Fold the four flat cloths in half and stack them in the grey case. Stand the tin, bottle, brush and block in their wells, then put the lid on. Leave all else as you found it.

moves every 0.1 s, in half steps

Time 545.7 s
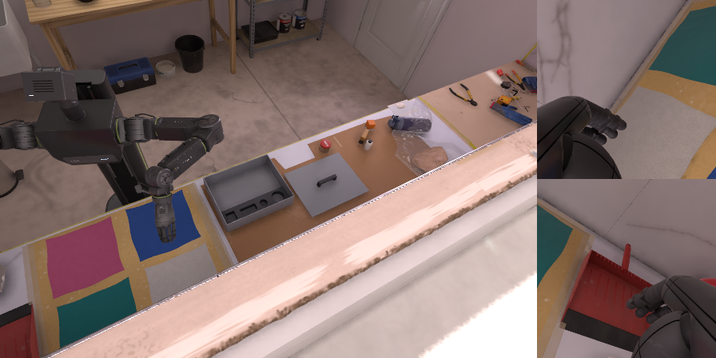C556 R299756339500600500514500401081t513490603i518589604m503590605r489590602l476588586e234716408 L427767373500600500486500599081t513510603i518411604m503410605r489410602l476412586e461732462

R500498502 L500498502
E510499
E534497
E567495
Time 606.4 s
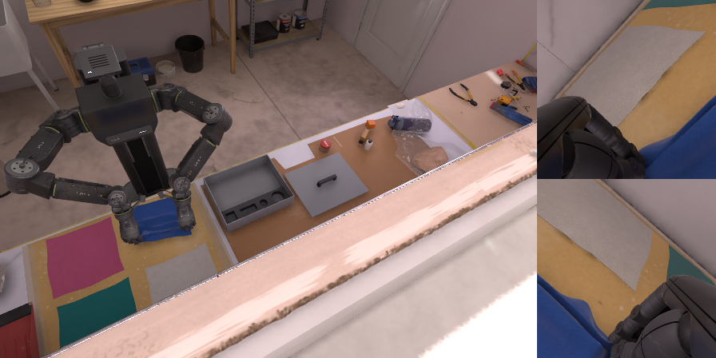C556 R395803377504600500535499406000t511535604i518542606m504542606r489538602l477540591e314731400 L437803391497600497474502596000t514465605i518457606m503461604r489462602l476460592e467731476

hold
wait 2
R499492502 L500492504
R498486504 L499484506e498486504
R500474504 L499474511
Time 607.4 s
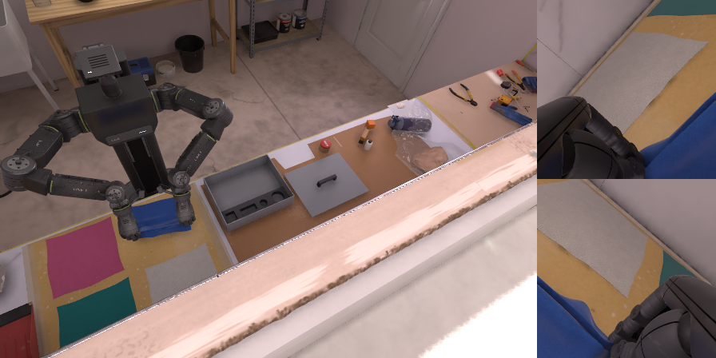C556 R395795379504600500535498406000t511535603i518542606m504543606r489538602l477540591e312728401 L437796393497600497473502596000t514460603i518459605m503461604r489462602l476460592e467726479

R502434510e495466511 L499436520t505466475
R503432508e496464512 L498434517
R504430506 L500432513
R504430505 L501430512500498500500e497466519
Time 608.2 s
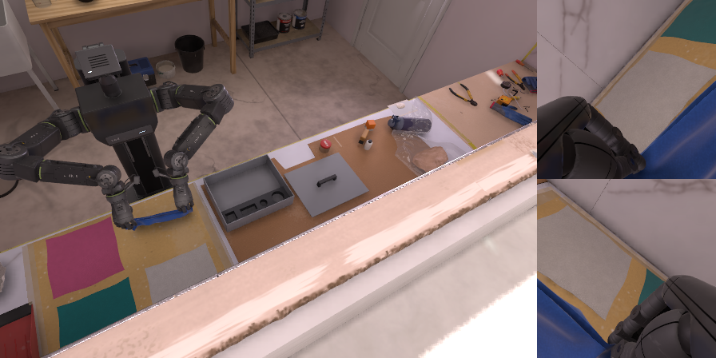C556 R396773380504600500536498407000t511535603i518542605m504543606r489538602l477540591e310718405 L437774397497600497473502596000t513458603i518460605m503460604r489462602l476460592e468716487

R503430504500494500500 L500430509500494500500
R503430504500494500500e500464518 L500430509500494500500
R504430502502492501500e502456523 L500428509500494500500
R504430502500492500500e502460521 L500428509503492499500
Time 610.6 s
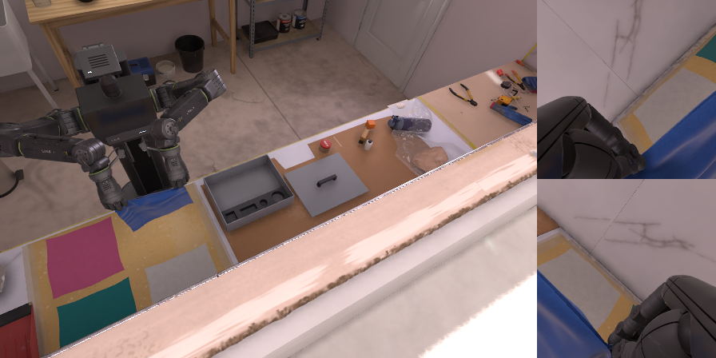C556 R398737379503600501550500413000t511536603i518542605m502543606r489538602l477540591e311703414 L438737400497600499459500591000t513458603i518460605m503460604r489462602l476460592e461702491

hold
hold
hold
hold
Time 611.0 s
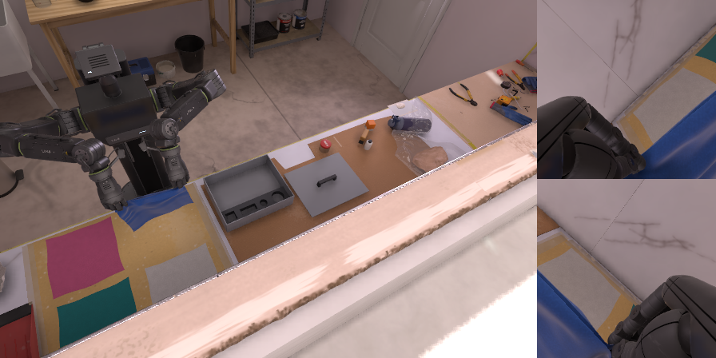C556 R398737379503600501550500413000t511536603i518542605m502543606r489538602l477540591e311703414 L438737400497600499459500591000t513458603i518460605m503460604r489462602l476460592e461702491

hold
hold
hold
hold
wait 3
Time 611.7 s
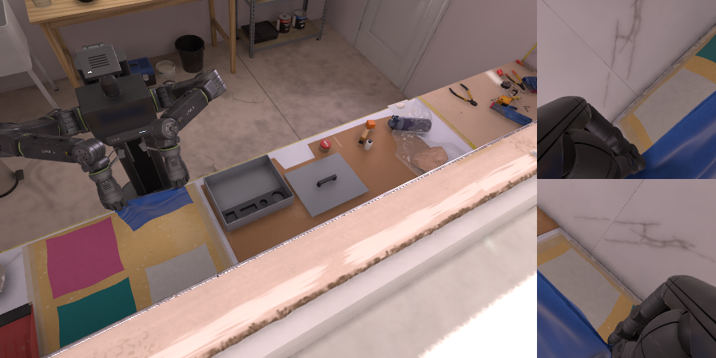C556 R398737379503600501550500413000t511536603i518542605m502543606r489538602l477540591e311703414 L438737400497600499459500591000t513458603i518460605m503460604r489462602l476460592e461702491

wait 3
B500501500
B500507500
B500517500
B500527500
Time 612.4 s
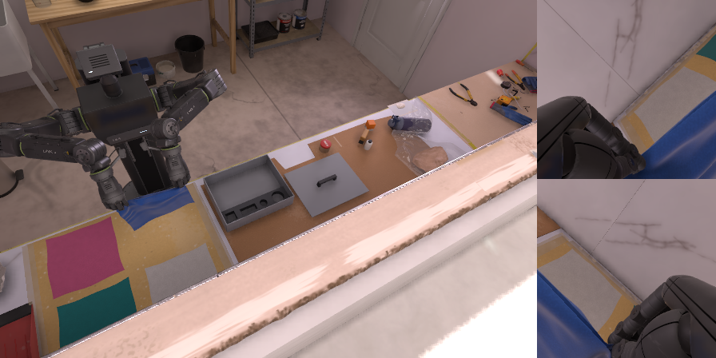C556 R399738380503600502550500413000t511536603i518542605m502543606r489538602l477540591e314703415 L439737400497600499459500591000t513458603i518460605m503460604r489462602l476460592e464702493

L512500508 B500535500
B500543500
B500551500
B499557500
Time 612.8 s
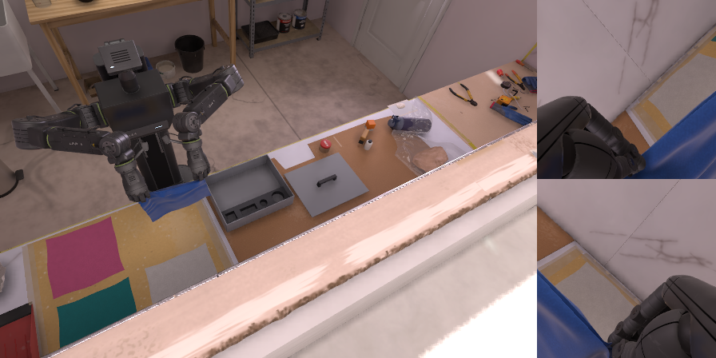C556 R415737388503600501550500413000t511536603i518542605m502543606r489538602l477540591e330703424 L454737408497600499459500591000t513458603i518460605m503460604r489462602l476460592e480702501

B499561500
B500564500
B500566499
B500566499
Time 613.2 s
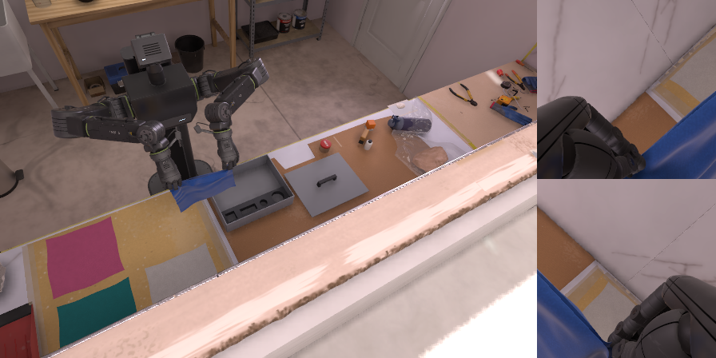C556 R439737400503600501550500413000t511536603i518542605m502543606r489538602l477540591e355703437 L478737421497600499459500591000t513458603i518460605m503460604r489462602l476460592e505702514

B500564500
B499562500
B499558500
B500552500
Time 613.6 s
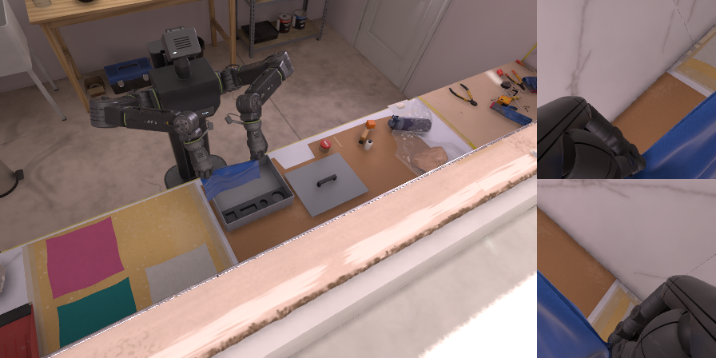C556 R467737415503600501550500413000t511536603i518542605m502543606r489538602l477540591e379703449 L506737435497600499459500591000t513458603i518460605m503460604r489462602l476460592e529702526

B500545500
B500538500
B500529500
B500520500
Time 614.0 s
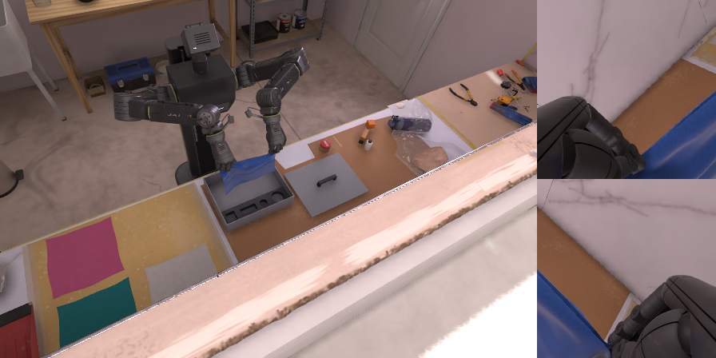C556 R481737422503600501550500413000t511536603i518542605m502543606r489538602l477540591e394703457 L521737442497600499459500591000t513458603i518460605m503460604r489462602l476460592e544702534

B500510500
hold
hold
hold
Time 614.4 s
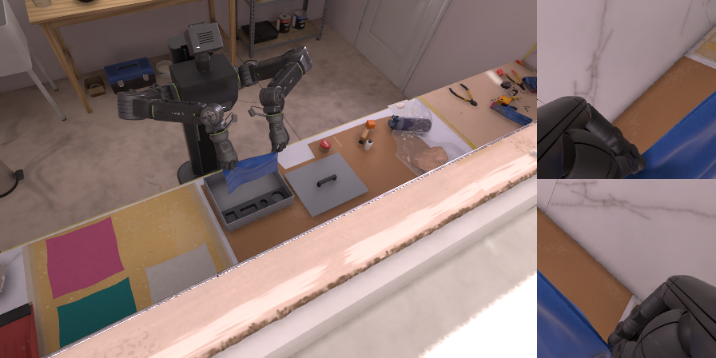C556 R484737423503600501550500413000t511536603i518542605m502543606r489538602l477540591e396703458 L523737444497600499459500591000t513458603i518460605m503460604r489462602l476460592e546702535

hold
hold
hold
hold
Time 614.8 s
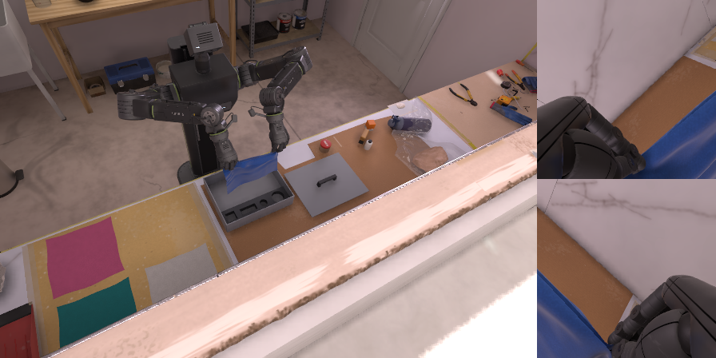C556 R484737423503600501550500413000t511536603i518542605m502543606r489538602l477540591e396703458 L523737444497600499459500591000t513458603i518460605m503460604r489462602l476460592e546702535

hold
hold
hold
hold
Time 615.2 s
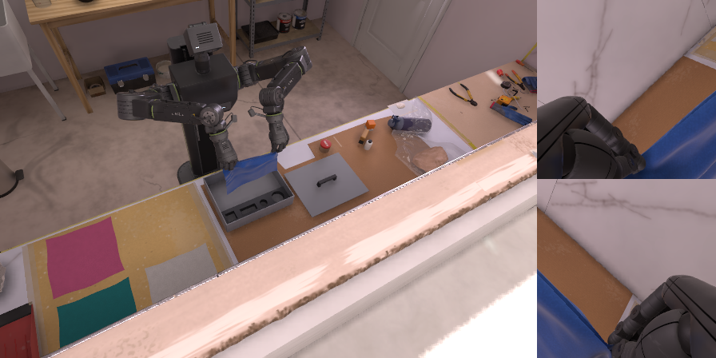C556 R484737423503600501550500413000t511536603i518542605m502543606r489538602l477540591e396703458 L523737444497600499459500591000t513458603i518460605m503460604r489462602l476460592e546702535

hold
hold
hold
hold
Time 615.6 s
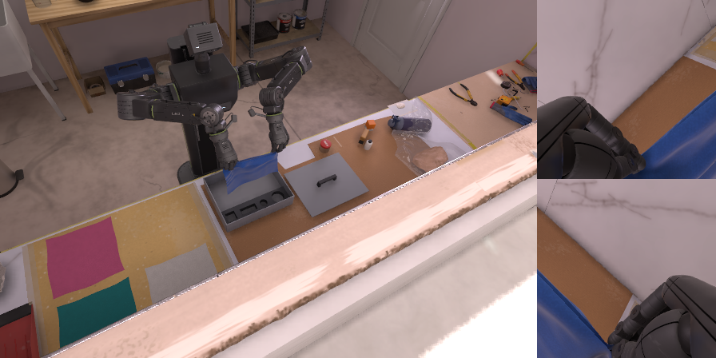C556 R484737423503600501550500413000t511536603i518542605m502543606r489538602l477540591e396703458 L523737444497600499459500591000t513458603i518460605m503460604r489462602l476460592e546702535

hold
hold
hold
hold
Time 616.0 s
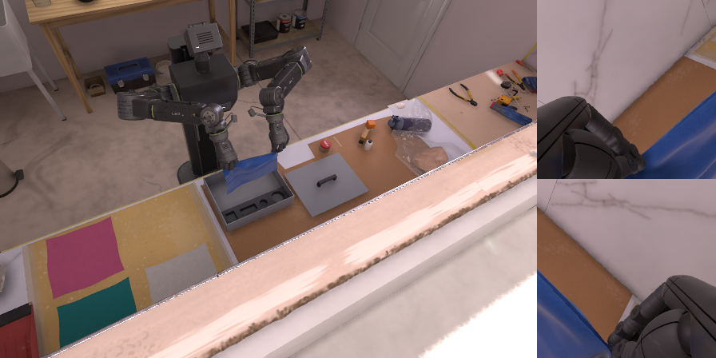C556 R484737423503600501550500413000t511536603i518542605m502543606r489538602l477540591e396703458 L523737444497600499459500591000t513458603i518460605m503460604r489462602l476460592e546702535

hold
hold
hold
R500502500 L500502500
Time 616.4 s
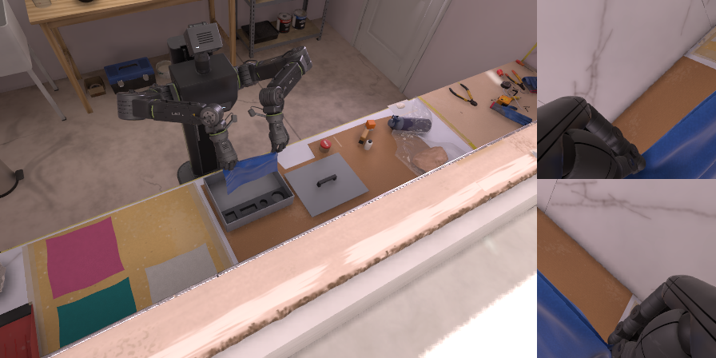C556 R484737423503600501550500413000t511536603i518542605m502543606r489538602l477540591e396703458 L523737444497600499459500591000t513458603i518460605m503460604r489462602l476460592e546702535

R499504497 L499506497
R502508492 L501510494
R501512489 L503514490
R503518486 L505518487
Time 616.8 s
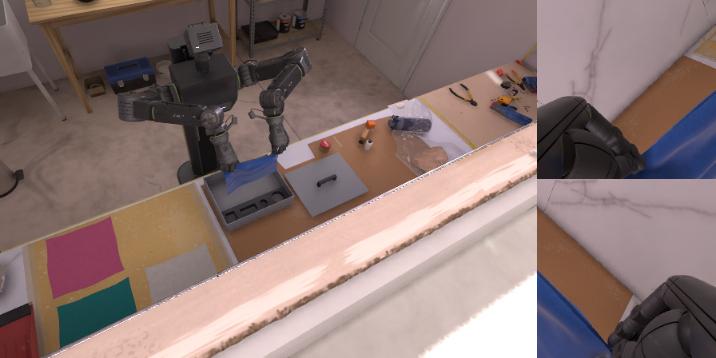C556 R484739422503600501550500413000t511536603i518542605m502543606r489538602l477540591e397703457 L524739442497600499459500591000t513458603i518460605m503460604r489462602l476460592e546703534

R504522484 L504522484
R502526483500498500500 L504526484
R502528483 L504530484
R501530485 L503532486
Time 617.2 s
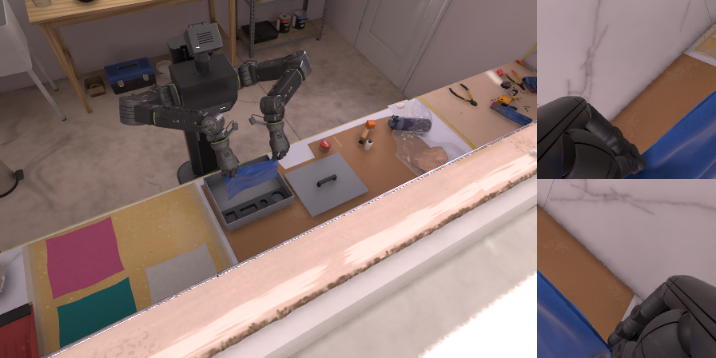C556 R485744419503600502551500414000t511536603i518542605m502543606r489538602l477540591e397706456 L524744439497600499459500591000t513458603i518460605m503460604r489462602l476460592e546705531

R502532487 L503534486500498500500
R501532489 L503536490
R502532492 L502536492
R500534496 L500538496
